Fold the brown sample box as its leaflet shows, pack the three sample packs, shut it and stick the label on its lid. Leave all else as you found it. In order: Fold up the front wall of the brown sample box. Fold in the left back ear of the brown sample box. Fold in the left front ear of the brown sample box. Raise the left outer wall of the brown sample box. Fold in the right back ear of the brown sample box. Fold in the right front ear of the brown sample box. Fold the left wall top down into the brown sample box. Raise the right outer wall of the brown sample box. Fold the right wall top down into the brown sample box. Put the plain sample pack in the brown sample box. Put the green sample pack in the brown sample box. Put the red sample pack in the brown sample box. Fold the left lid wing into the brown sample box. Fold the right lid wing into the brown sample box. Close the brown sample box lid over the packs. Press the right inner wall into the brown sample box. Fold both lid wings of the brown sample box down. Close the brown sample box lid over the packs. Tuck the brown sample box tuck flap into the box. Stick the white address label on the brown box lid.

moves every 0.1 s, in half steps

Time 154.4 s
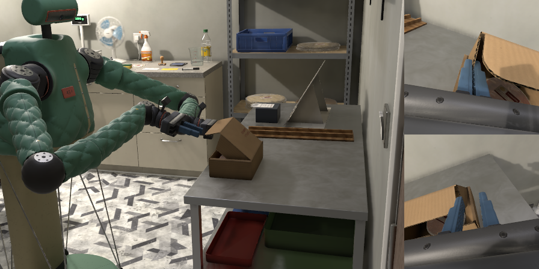C517 R491618660590531469465506406026e381615569 L525635713597509477478493403002e471637851

R524454536511496537500
R544472536511498537500
R557488537509498535500e581476542
R567492539509496535500e581478546
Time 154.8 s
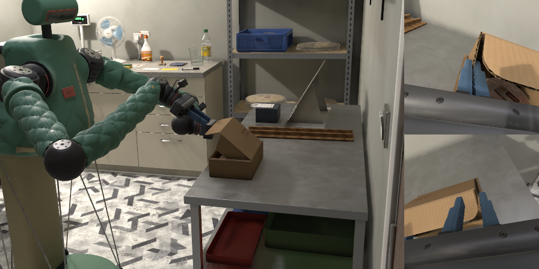C517 R500612667579556474466504406026e396609575 L525635713597509478478492403002e471637850

R568494538510496535500e578482551
R567496539510498535500e578486556
R566498537510498535500
R563506532510496535500
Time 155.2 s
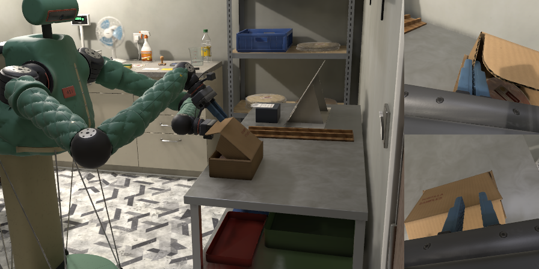C517 R515612675562576480467502406026e412604586 L525635713597509477478493403002e471637850

R562516524510496535500
R559530516510498535500
R557544511510498535500
R553552508510496535500
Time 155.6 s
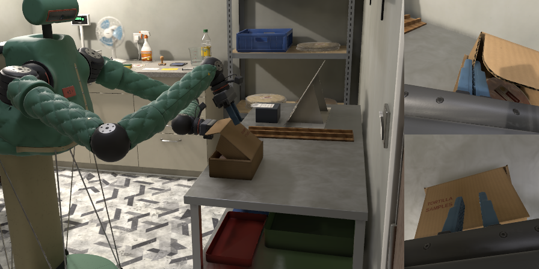C517 R528619679540591488469501405026e423605597 L525635713597509477478493403002e471637850

R553552506510496535500
R551550507510496533500e548504562
R546550506509498531524
R524542505504498520500
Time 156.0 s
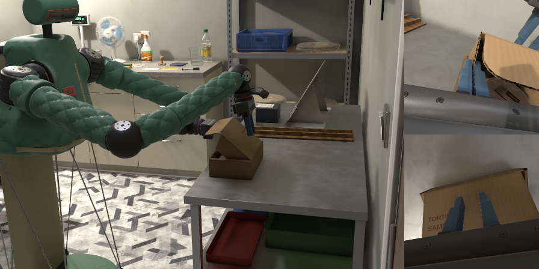C517 R539630680516599495471500404026e432606609 L525635713597509477478493403002e471637851

R500538504
R486532502
R483528501
R487516501
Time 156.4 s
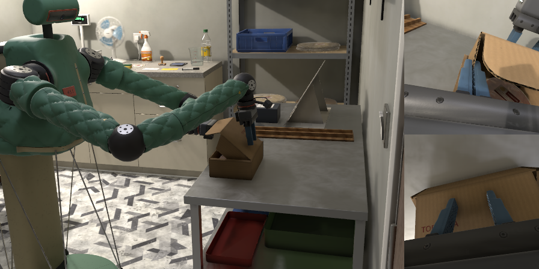C517 R538638681513599496472500404050e432610610 L525635713597509477478493403002e471637851

hold
hold
hold
L500496500499498498524
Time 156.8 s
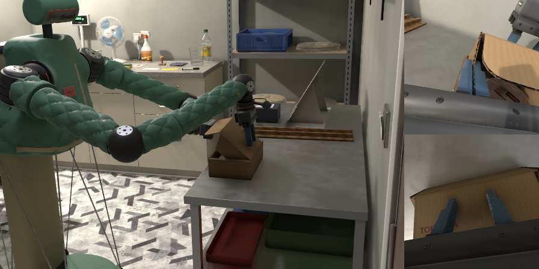C517 R538638681514599496471500404050e431610610 L525635713597509477478492403002e471637851

hold
hold
L499496498500500500500
hold
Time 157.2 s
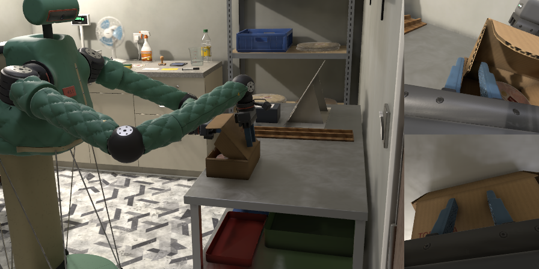C517 R538639681513599496472500404050e431610610 L525635713597509477478492403026e471637851

hold
L471496504
L430492515e490514507
L399486519501500502500e489514509
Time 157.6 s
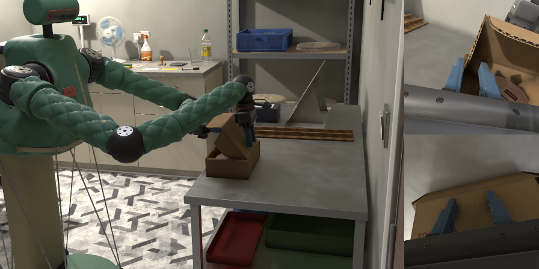C517 R538639681514599496472500404050e431610610 L516634715597509477478492403026e470638852

L393482515502500506500e494512501
L402476500505502513500e503508481
L412468481511504521500e517502458
L431454460513504525500e532494432
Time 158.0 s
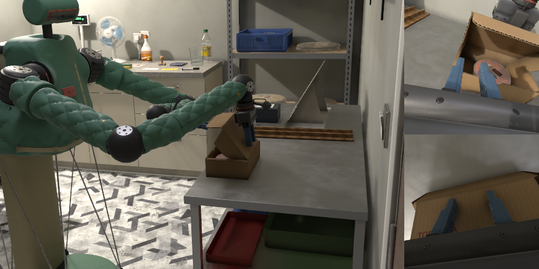C517 R538639681514599495472499404050e431610609 L497629714595521476476495403026e471640849

L457446440512504528500e541486408
L485442428512506528500
L505442426512506528500
L527450430514506527500
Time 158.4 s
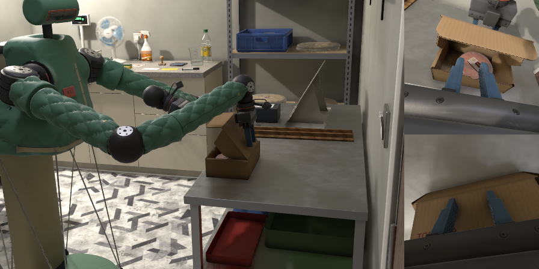C517 R538639681513599496472500404050e431610610 L496618699587542475474498404026e479636829

L547462437513506525500e528468434
L546474454509504520500e520474455
L524486479
hold
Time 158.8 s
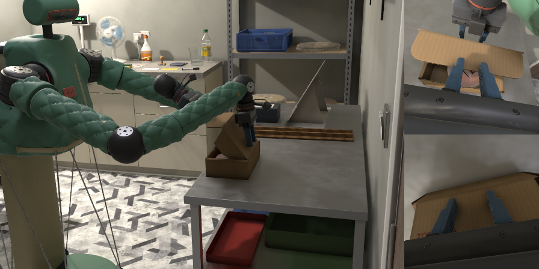C517 R538639681514599496472500404050e431610610 L503614691581553476471500404026e484630818

L497496503500500500500
R496498502
L498498501
hold
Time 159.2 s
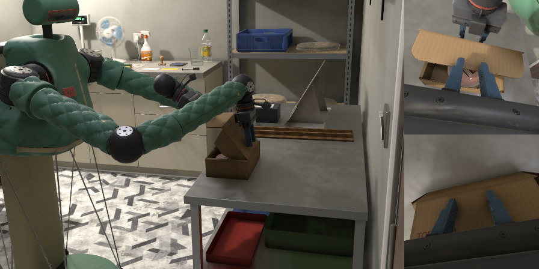C517 R538639681514599496472500404050e431610609 L503614692581553476471500404026e484630818

hold
L497500499
hold
hold
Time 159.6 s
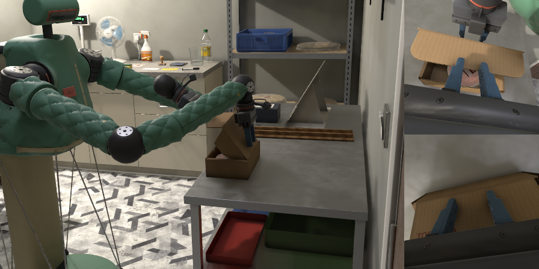C517 R538639681514599496472500404050e431610609 L503614691581553476471500404026e484631818

hold
L504490500500500500504
L510486498
L517490495
L517502495
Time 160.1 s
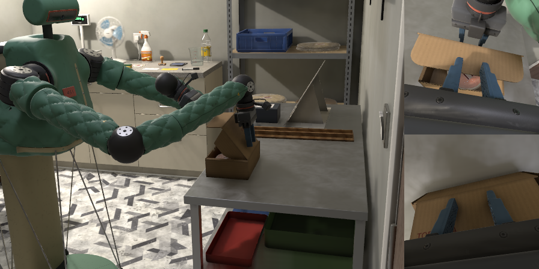C517 R538639681514599496472500404050e431610609 L505613691581553476472500404030e484630818

L502522499
L483544505e485528515
R496494502 L475558507498500496500e481534521
R496488502 L477554508497500493500e481532521
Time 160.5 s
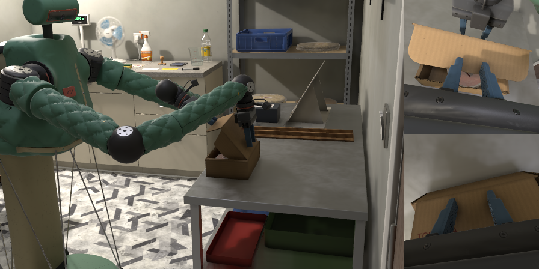C517 R538639681513599496472500404050e431610609 L504621691582552476472500404030e482634820

R493488503 L484538504
R485494506
R485502506 L497500499
R488504503
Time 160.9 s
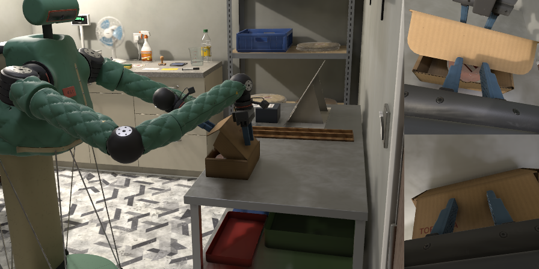C517 R536638682514599496471500404050e431610609 L502626692583550475472500404030e480637822

R491506504
hold
hold
hold
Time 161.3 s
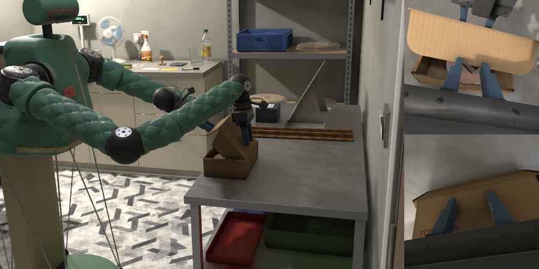C517 R536638682514599496471500404050e431611609 L502626692583550475472500404030e480637822

R499488498 L504492498
R499472498 L507488497
R486456502e508482503 L506490498
R467452510e499484494 L502494499
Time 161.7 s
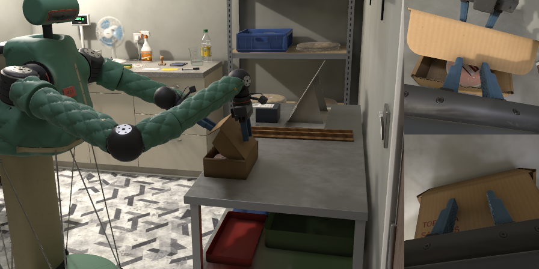C517 R534633682514599496472500404050e431608608 L503625692583550475472500404030e480636822

R461466510e497492493
R467484510
R476502506
R481510506
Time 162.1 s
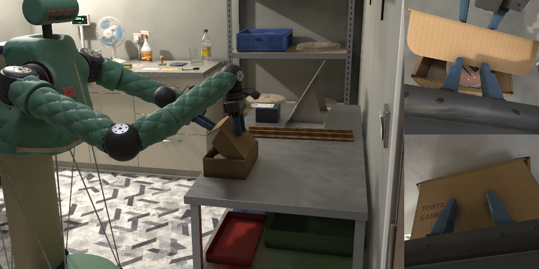C517 R528630684514599495471500404050e429607606 L503625692583550475472500404030e480636822

R480518509
R482518508
hold
hold
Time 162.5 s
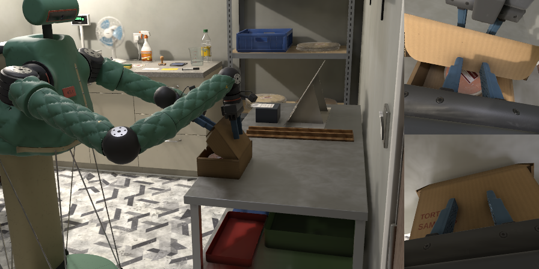C517 R526632685514599495471500404050e428609605 L503625692583550475472500404030e480636822

R494502502
hold
L494498501499500498540
L465500510499500498540
L436508519500502500540e491516508
L430532519500502500540e485526515
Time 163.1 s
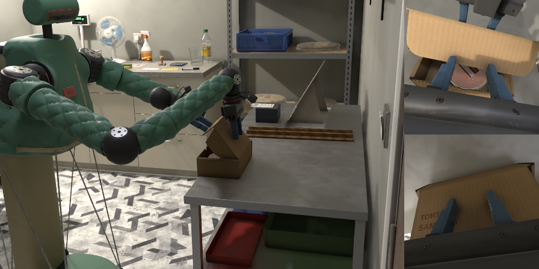C517 R526633685514599496471500404050e428610605 L497626694583550475471500404062e480638822

L444556517e477536518
L469576509e473542523
L490586502e472540525
L510588498e473534524
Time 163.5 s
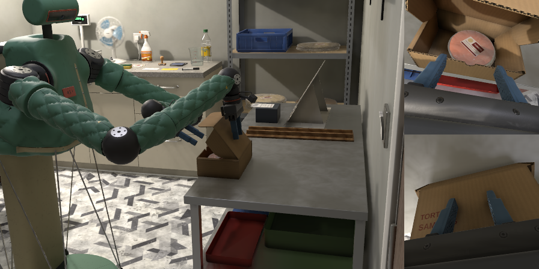C517 R526633685514599496471500404050e428610605 L490641696583550475471500404080e475645826

L519578494e478528520
L513548495
L504514498
hold
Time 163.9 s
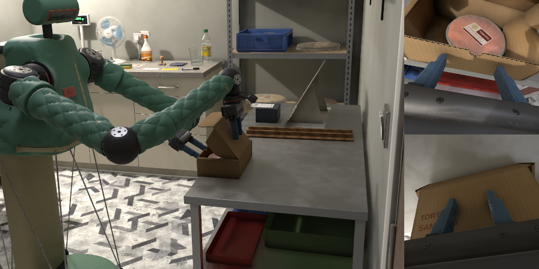C517 R526633685513599496471500404050e428610605 L493652695583550475471500404080e472649829

hold
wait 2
L498496501
L497494499
hold
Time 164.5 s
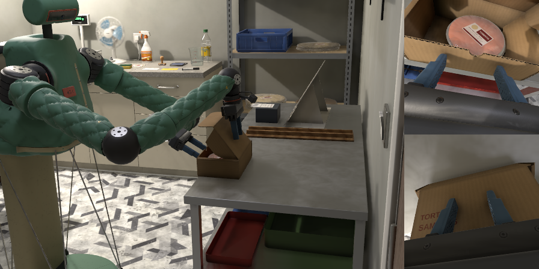C517 R526633685514599496471500404050e428610605 L493651695583550475471500404080e472649829

hold
hold
L504498498
L509498496
L513498495
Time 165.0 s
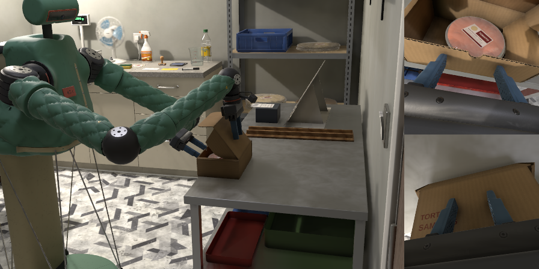C517 R526633685514599496471500404050e428610605 L494651694583550475471500404080e472649829

R497498499 L514498496
R499502498 L519498494
R504506498 L527498491
R506508498 L528498490e509488496
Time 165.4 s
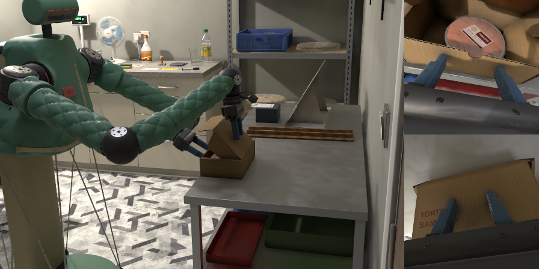C517 R527633684514599496471500404050e428610605 L498651693583550475471500404080e472648828

R509506496 L531498491
R509504496 L527496493
R508502499 L521496493
L512496497
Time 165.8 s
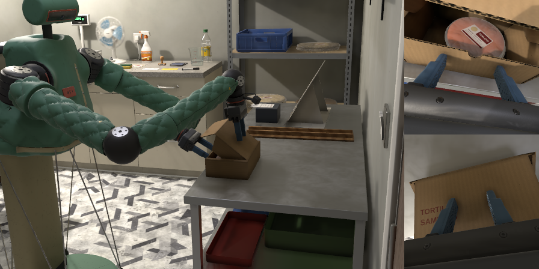C517 R529634684514599496471500404050e429610606 L503651692583550475471500404080e473647828

R498500501 L500494500502500499460
L467480510502500499460
L437462516499500498460e500500500
L438434518499500498460e508486494
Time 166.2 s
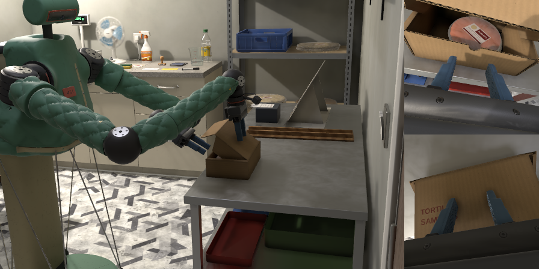C517 R529634684514599496471500404050e429610606 L495646694583550475471500404041e473647827

L465412510500500500480e519472483
R497500499 L482398503e527464476
L497402499e526462474
L527414491502500504500e525460476
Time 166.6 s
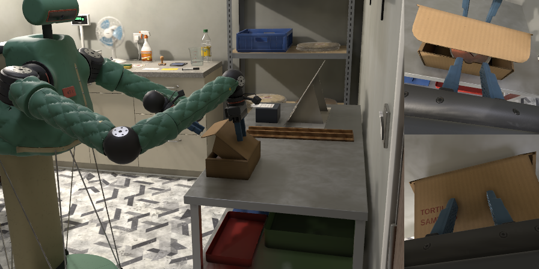C517 R529634684514599496471500404050e429610606 L493627695583550475471500404030e478640823

L550436485502500506500e521464482
L541462489
L516484496501500502500
hold
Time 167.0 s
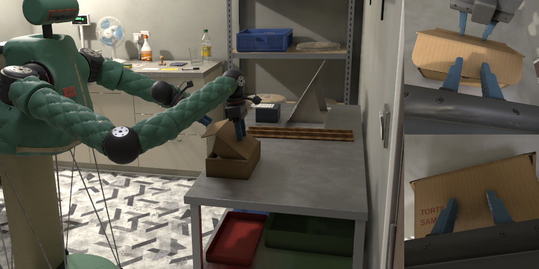C517 R529634684514599496471500404050e429610606 L500620693581553476471500404030e481634820

hold
L467496520497500493500
L444498541494498485500
L448512557492498477500e479518563
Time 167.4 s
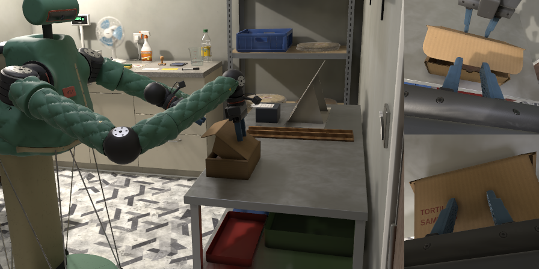C517 R529634684514599496471500404050e429610606 L493621698585547474471499404030e480636824

L471528565490498472500e472516588
L499540570489498470500e463516607
L526546567489498470500e457514609
L550542555490498472500e460506600
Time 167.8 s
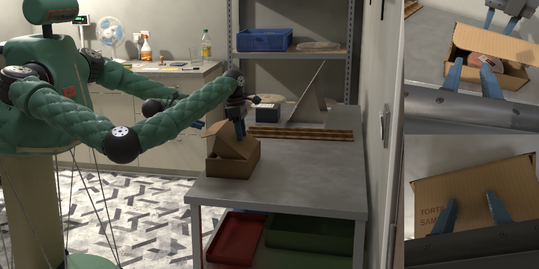C517 R529634684514599496471500404050e429610606 L495629712593525473473498404030e473639843

L562538543490500472500e464502583
L576530526491500469500e473500559
L578522515491498473500e484502533
L552510504495500483500
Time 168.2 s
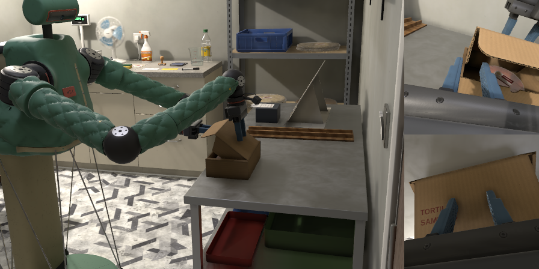C517 R529634684514599496471500404050e429610606 L509635717596507473473497404030e467639857

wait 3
L497496499
hold
hold
L498496496
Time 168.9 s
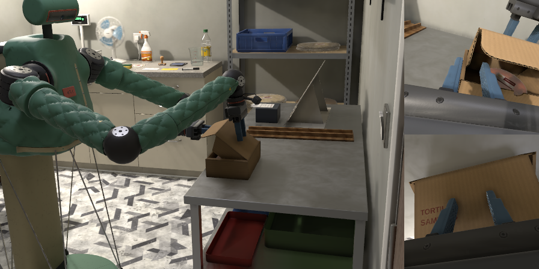C517 R529634684514599496471500404050e429610606 L511636717596504472472497404030e467639858

hold
hold
hold
L527498491499498498500
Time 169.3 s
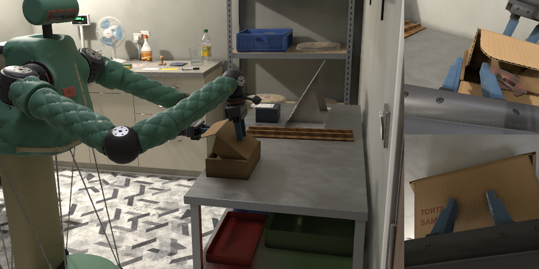C517 R529634684514599496471500404050e429610606 L511636717596504472472497404030e467639857

L553500482e513496479
L557502480e515492478
L541500485e511494485
L521498493
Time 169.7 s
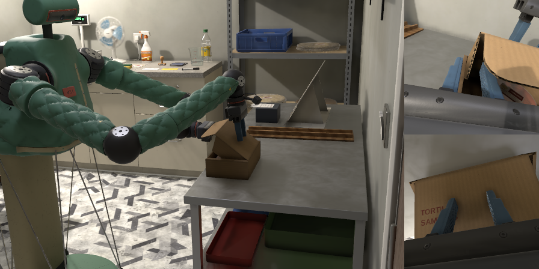C517 R529634684513599496472500404050e429610606 L523636714596503473473497404030e469638854

hold
hold
L496498500500500500470
hold
hold
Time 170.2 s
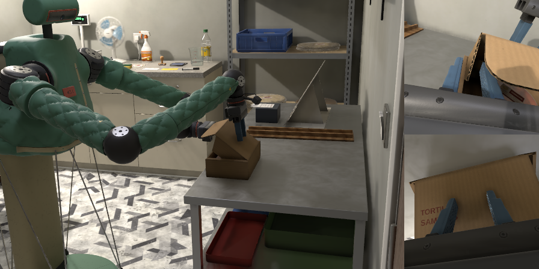C517 R529634684514599496471500404050e429610606 L523636714596503473473497404027e469638854

hold
hold
hold
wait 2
R497492497500500500510 L497496497498498501500
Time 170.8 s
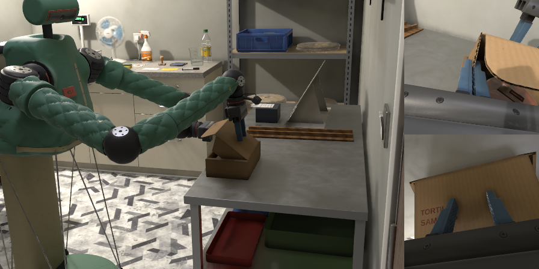C517 R529634684514599496471500404050e429610606 L523636714596503473473497404002e469638854

R495458487 L496496495492494501500
R491422473499500498500e501446482 L497498493488490503500
R471410462499500494500e483426455 L497496493490492502500
R448420455497500488500e465446443 L496496495
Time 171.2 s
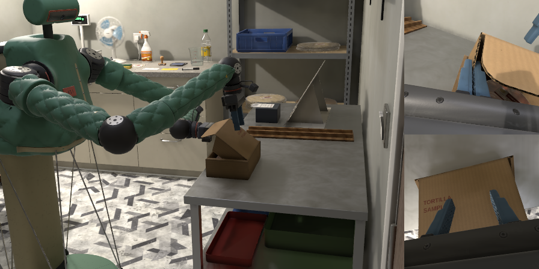C517 R526620678517598495471500404060e427600600 L523636713598504478479490403002e469641850

R431448449496500484500e447480436
R422472449496502484500
R415494447496500484500
R412508446496500484500
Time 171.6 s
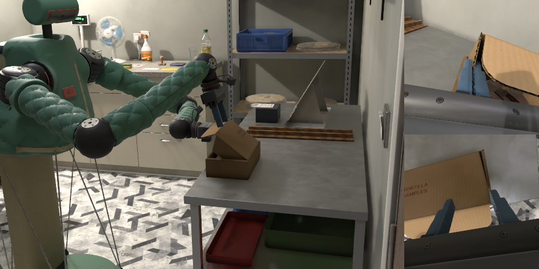C517 R509615667529595491471500404060e413597586 L523636713598504478479490403002e469641850

R412514446496500484500
R414518445496500484500 L499496498501500502500
R417526448495500483500 L504486498503500512500
R421540451495500483500 L509474496508500523500
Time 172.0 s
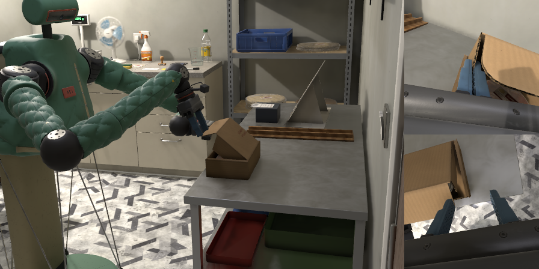C517 R494619657539591488471500404060e393601572 L523635713597508478479490403002e470640850

R429554456496500484500e407522455 L513468495508500529500e526464485
R440560462496500484500 L516468496508500529500
R463542479 L518466497508500529500
R485514496 L518468497510500528500
